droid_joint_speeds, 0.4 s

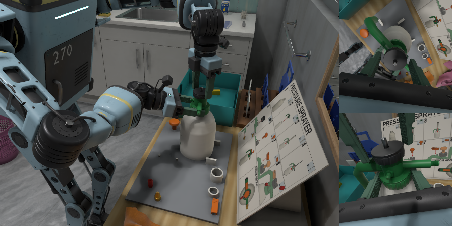R joints 75 24 -94 108 -17 -64 -90, 530 18 197, 89 37 -26, 38 -92 0, 63. L joints 114 7 -105 70 -76 82 104, 534 20 262, 0 1 -100, 70 -72 -1, 63. Torso joints 492. Base. Camera 640 -708 651, -23 80 -55, 96 29 1

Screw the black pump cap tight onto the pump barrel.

[0.01, 0.00, 0.01, 0.02, 0.01, -0.01, -0.01, 0.56, 0.13, -0.01, -0.18, 0.02, 0.19, -0.12, 2.06, 0.43, -0.004, 0.000, 0.000, 0.000]
